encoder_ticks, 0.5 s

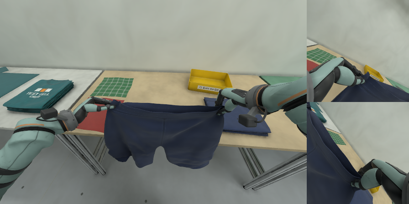R joints 52 55 -11 140 106 -130 98, 414 -178 279, 18 7 -98, 94 27 19, 0, tips 13 32 105, 19 42 105, 3 39 105. L joints 8 52 6 142 70 -50 106, 414 174 278, 25 -95 -20, -97 -25 -2, 0, tips 14 -34 105, 18 -43 106, 3 -40 106. Torso joints 266. Base. Head 5 36. Camera 133 7 551, 75 7 -66, 8 -100 -1
2643,2670,1924,3645,3252,568,3165,0,13,32,105,19,42,105,3,39,105,2137,2635,2116,3666,2839,1477,3254,0,14,-34,105,18,-43,106,3,-40,106,266,0,0,2048,2101,2453

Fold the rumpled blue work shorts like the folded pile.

2551,2606,1878,3642,3131,558,3134,0,18,68,86,14,17,92,5,30,99,2090,2547,2054,3666,2703,1417,3286,0,18,-70,85,15,-19,93,5,-29,98,267,0,0,2048,2101,2453
